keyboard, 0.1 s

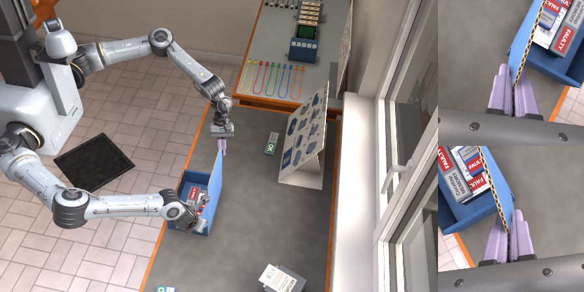R -70 1388 870, 23 88 43, 84 4 -53, 6. L 12 1388 1212, 1 87 -49, -100 -4 -8, 6. Base. Camera 2310, 0 74 67, 100 0 0

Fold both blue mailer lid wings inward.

R> a5 r1 w5 e6 x6 L> a6 r1 s2 q6 x6
